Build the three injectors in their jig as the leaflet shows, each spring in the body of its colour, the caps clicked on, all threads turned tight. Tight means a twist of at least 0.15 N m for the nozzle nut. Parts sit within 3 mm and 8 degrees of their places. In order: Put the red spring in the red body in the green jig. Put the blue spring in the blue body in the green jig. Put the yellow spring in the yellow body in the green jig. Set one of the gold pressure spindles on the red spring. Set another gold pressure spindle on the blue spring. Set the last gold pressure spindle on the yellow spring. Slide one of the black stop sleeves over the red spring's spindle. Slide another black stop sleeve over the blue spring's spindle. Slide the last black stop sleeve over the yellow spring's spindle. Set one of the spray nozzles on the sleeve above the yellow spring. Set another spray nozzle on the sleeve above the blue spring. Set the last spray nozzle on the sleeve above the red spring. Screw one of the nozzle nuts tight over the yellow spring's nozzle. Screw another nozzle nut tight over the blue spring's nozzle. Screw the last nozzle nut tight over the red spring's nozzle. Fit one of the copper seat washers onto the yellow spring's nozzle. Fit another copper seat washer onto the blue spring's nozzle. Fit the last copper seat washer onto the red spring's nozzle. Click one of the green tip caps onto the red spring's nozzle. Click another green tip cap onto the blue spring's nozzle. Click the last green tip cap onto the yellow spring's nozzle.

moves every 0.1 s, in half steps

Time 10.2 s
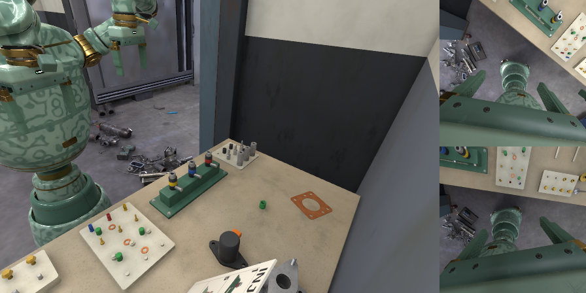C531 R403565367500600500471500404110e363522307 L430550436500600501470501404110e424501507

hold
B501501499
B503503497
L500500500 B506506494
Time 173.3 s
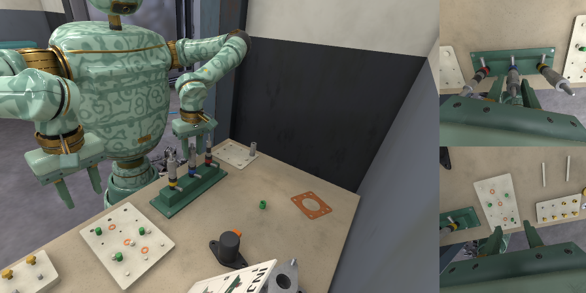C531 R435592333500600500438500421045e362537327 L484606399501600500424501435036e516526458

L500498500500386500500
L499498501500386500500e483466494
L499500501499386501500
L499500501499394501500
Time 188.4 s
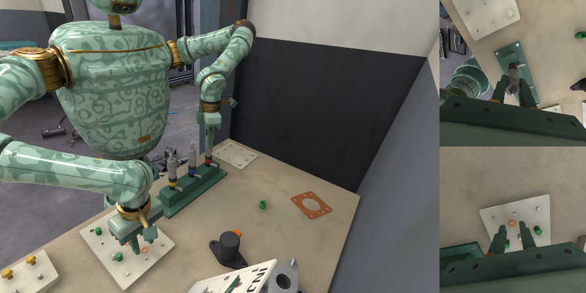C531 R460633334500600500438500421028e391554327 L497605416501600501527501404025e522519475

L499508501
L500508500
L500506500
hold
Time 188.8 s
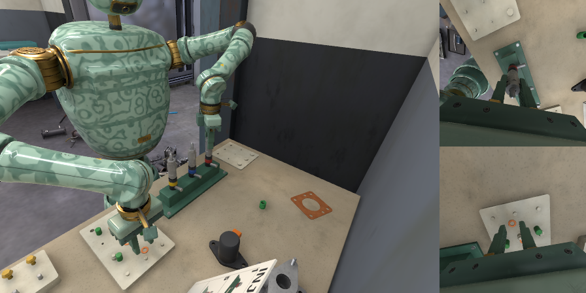C531 R460633334500600500438500421028e391554327 L497606416501600501527501404025e522520475

L499500501500508500500
L499500501500546500500
L499500501500588500500
L499500501500610500500
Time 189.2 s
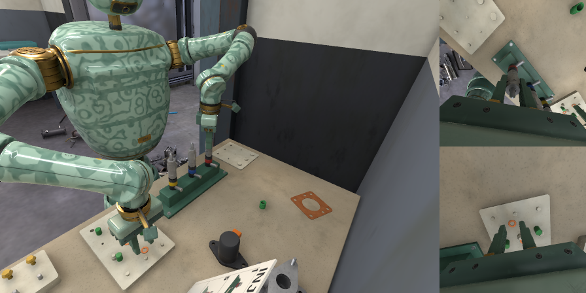C531 R460633334500600500438500421028e391554327 L497606416501600501485501401025e523523476

R499498501 L499500501500614500500
L499500501500614500500
L499500501500614500500
L499500501500616500500
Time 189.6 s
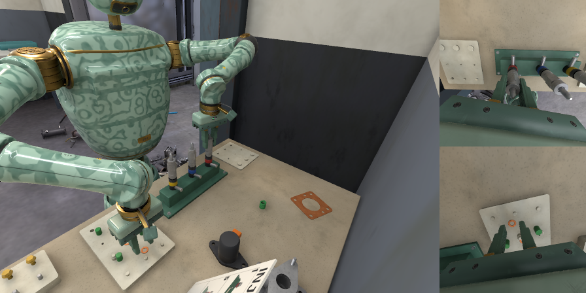C531 R460633334500600500438500421028e391554327 L497606416501600501423501437025e526531478

L500498503501614501500
L500498503501614501500
L500498503500614500500
L500498503500614500500
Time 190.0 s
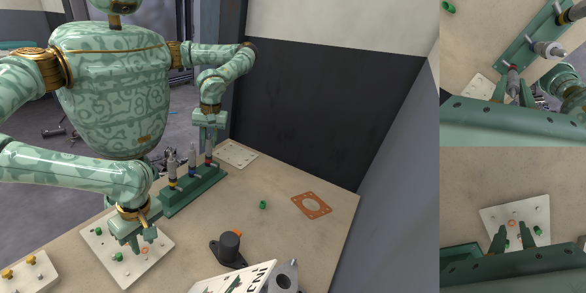C531 R460633334500600500438500421028e391554327 L496606416501600501403501526025e527538479

L500498503500614500500
L500498503500614500500
L501498501500614500500
L503498503500614500500
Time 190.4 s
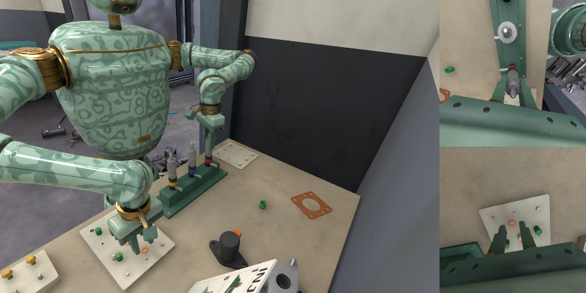C531 R460633334500600500438500421028e391554327 L496607416501600501445500584025e528544480

L503498503500614500500
L503498503500614500500
L503498503500614500500e497538503
L503498503500614500500
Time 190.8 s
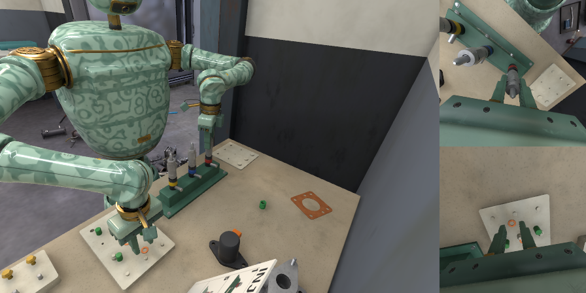C531 R460633334500600500438500421028e391554327 L496607416501600501535499594025e527552480

L503498503500614500500
L503498503500614500500
L503498503500616500500
L503498503500614500500
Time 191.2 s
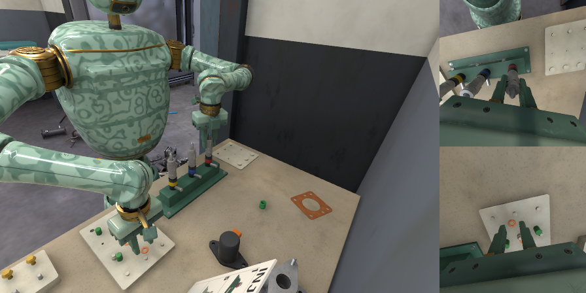C531 R460633334500600500438500421028e391554327 L496607416501600501593499536025e526559481

L503498503500614500500e493538498
L503498503500614500500
L503498503500616500500
L503498503499614501500
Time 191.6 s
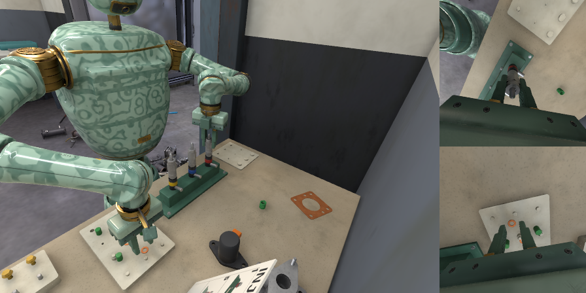C531 R460633334500600500438500421028e391555327 L496607416501600501589499455025e525566480

L503498503499614501500e486538497
L503498503500614500500
L501498504500608500511
L501498504500568500500
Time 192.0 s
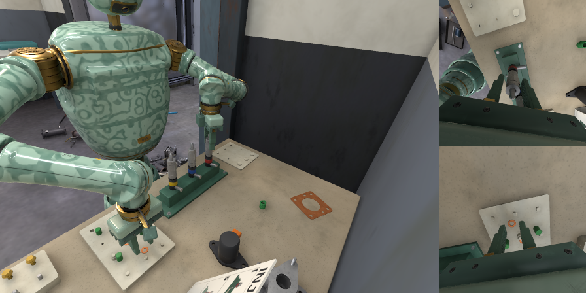C531 R460633334500600500438500421028e391554327 L497606416501600501532500405036e522573479

L500498503501526501500
hold
L499500499500492500500
L497500500500452500500
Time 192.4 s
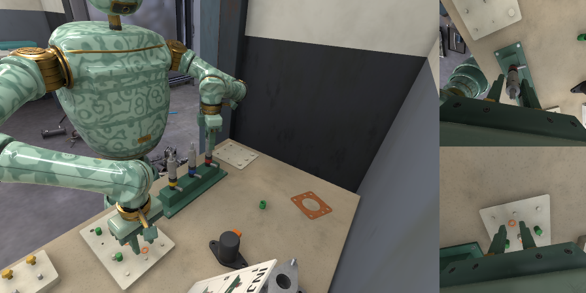C531 R460633334500600500438500421028e391554327 L497607416501600501533501405036e522574479

L499498501500410500500e510478504
L500498500499390499500
L499498499499386499500
L500498500500386500500
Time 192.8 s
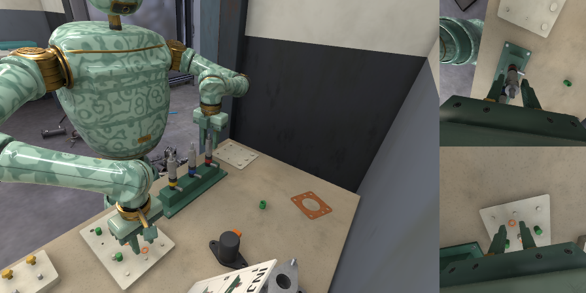C531 R460633334500600500438500421028e391554327 L497606416501600501590499457036e524568480

L499498501500386500500
L499498501500386500500e508470503
L499498501500386500500
L500500500500386500500
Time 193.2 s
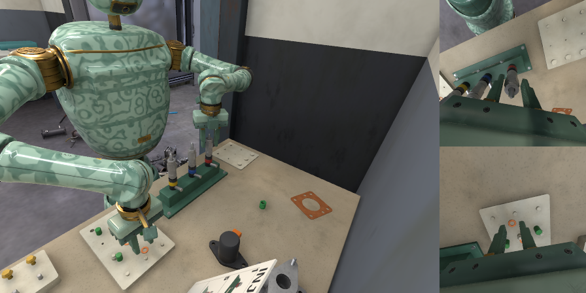C531 R460633334500600500438500421028e391554327 L497606416501600501592499538036e526560480

L500498500500386500500
L499498501500386500500
L499498501500384500500
L500498500500386500500e501472499
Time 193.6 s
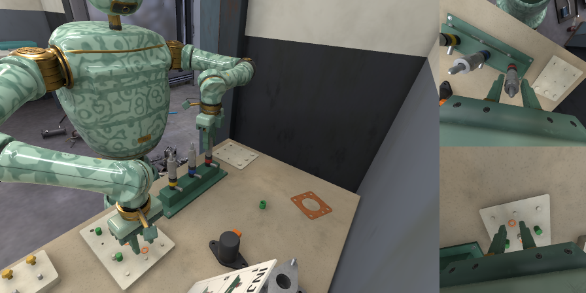C531 R460633334500600500438500421028e391554327 L497607416501600501543499590036e527552481

L499498499500386500500
L497498500500386500500
L499500501500386500500
L499500501500386500500
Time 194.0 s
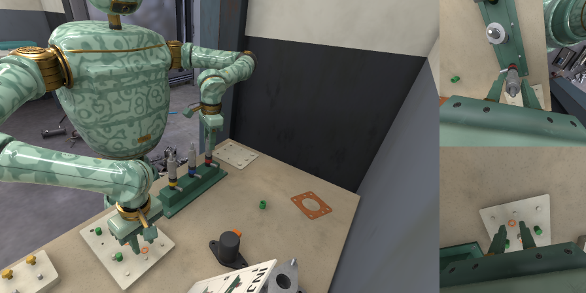C531 R460633334500600500438500421028e391554327 L497607416501600501452500588036e528546480

L499498501500386500500
L500498500500386500500
L500498500500388500500
L500498500500386500500
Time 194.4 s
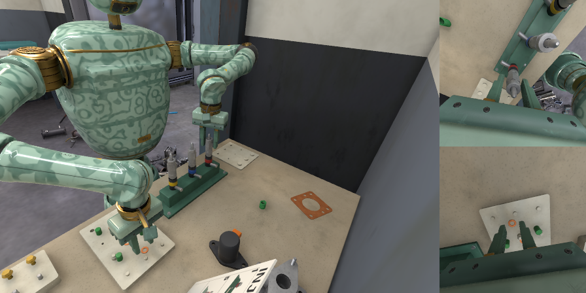C531 R460633334500600500438500421028e391554327 L497607416501600500406501533036e527539479

L499498501500386500500e495474491
L499498501500386500500
L499500501500386500500
L499500501500386500500
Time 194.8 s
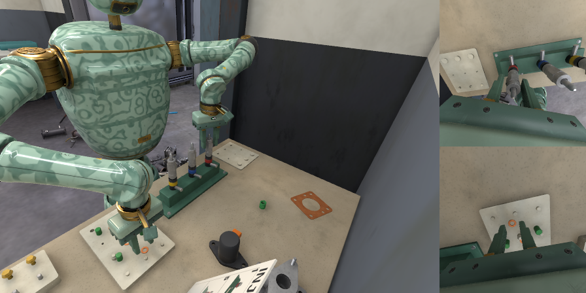C531 R460633334500600500438500421028e391554327 L497607416501600501418501443036e526532478

L499498501500386500500
L499498499500386500500
L499498499500386500500
L499500501499386501500
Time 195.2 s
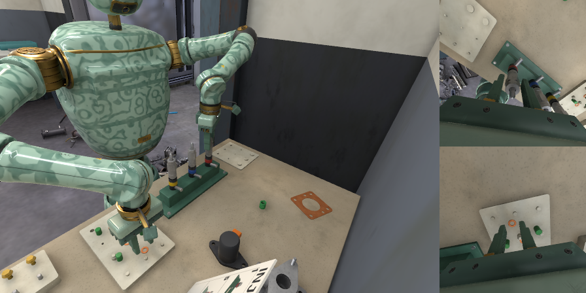C531 R460633334500600500438500421028e391554327 L497606416501600501477501403036e524524476

L499500501497394500500
L499498501500432500500
L500498500500474500500
hold
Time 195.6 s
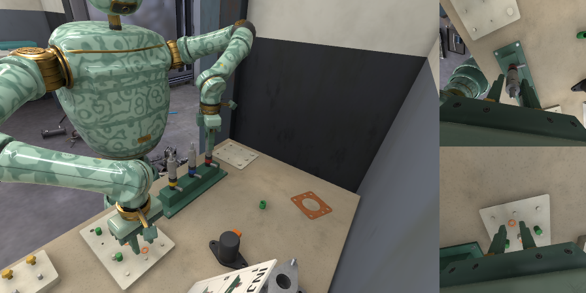C531 R460633334500600500438500421028e391554327 L497606416501600501528500404036e522519475

hold
L499498501500502500484
hold
hold
